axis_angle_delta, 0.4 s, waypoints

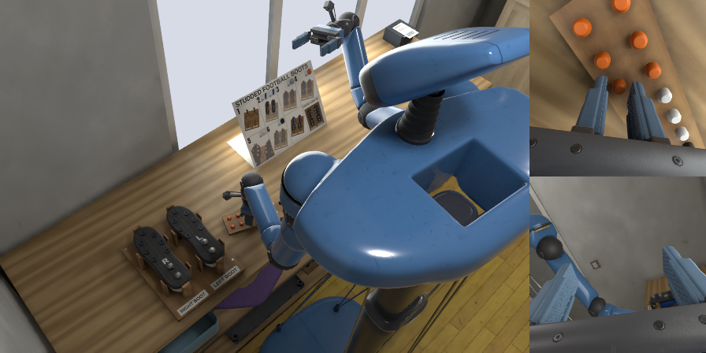R 565 -167 1445, -26 96 13, 93 29 -24, 94. L 466 104 840, 0 0 -100, 61 -79 0, 25. Base. Camera -356 683 2388, 49 -38 -79, -57 -82 4

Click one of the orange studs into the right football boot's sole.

right position: 0.0 0.0 0.0
left position: 0.0 0.0 -0.8; rotation: -0.22 -0.97 0.07 0.1; gripper: 0.0
base: 0.0 0.0 0.0
